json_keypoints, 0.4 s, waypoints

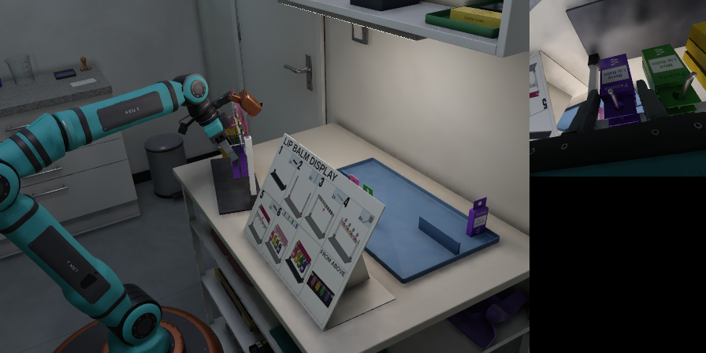R 464 16 169, 38 -18 -91, 42 91 0, 53. Base. Camera -151 -1142 809, 46 74 -49, 82 -56 -8
{"arm": {"points": [418.3, 37.8, 278.3, 448.5, -16.7, 169.5, 479.3, 49.6, 169.4]}, "base": [0.0, 0.0, 0.000]}

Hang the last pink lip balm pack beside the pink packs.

{"arm": {"points": [401.0, 46.0, 279.3, 431.3, -8.5, 170.4, 462.0, 57.8, 170.3]}}
